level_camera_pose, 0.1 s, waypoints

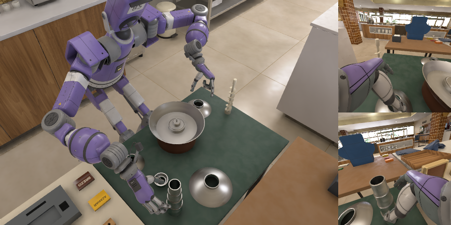R -28 833 375, 66 74 14, 21 0 -98, 77, tips 15 1 124, 21 93 125, 4 93 125, -12 93 122. L 154 850 909, -24 81 -54, -91 1 41, 61, tips 15 5 124, 15 -98 125, 6 -44 74, -10 -41 66. Base. Camera 977, -1 74 67, 100 1 0
R493708344566574514521500402077t500500500i500500500m500500500r500500500 L538713477476581446409501541061t500500500i500500500m500500500r500500500 B500500500

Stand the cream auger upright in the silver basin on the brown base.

R493708344565574514521500402078i500499501 L551715483480581445407501536061t500501500i500499500 B500499500
